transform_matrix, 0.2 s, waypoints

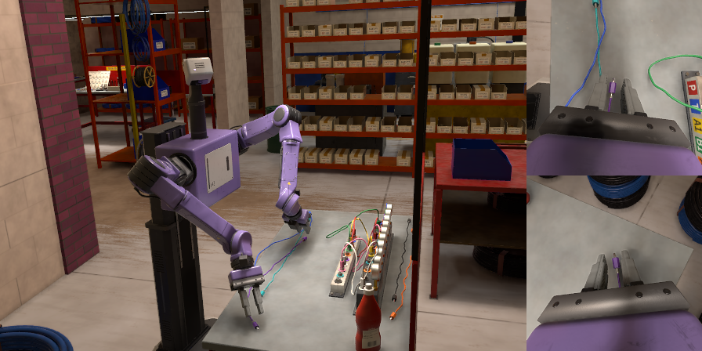R 489 -473 51, 45 -46 -77, -72 -70 -1, 27. L 407 144 51, 4 64 -77, 100 -7 0, 27. Base. Camera 1113 -1666 859, -42 86 -29, 91 42 -5
right matrix: 0.533 -0.717 0.449 0.489 -0.553 -0.697 -0.457 -0.473 0.640 -0.005 -0.768 0.051; gripper: 0.027
left matrix: 0.050 0.998 0.045 0.407 0.768 -0.067 0.637 0.144 0.638 0.003 -0.770 0.051; gripper: 0.027
base: 0.000 0.000 0.000

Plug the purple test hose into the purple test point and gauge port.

right matrix: 0.541 -0.705 0.458 0.490 -0.542 -0.709 -0.452 -0.473 0.643 -0.003 -0.766 0.031
left matrix: 0.046 0.998 0.037 0.408 0.763 -0.059 0.644 0.145 0.645 -0.001 -0.764 0.030
